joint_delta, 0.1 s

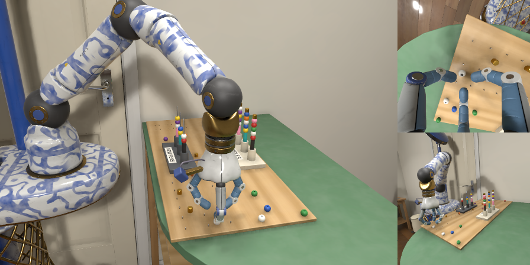R joints 12 43 -44 89 32 62 -144, 442 -337 39, -1 0 -100, 17 99 0, 30, tips 0 -23 132, 20 11 133, -20 11 132. Torso joints 488. Base. Camera 275 -876 446, 21 90 -37, 97 -22 1

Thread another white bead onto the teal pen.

R508507506495503493496499t500501500i500500500m500500500 B500500500
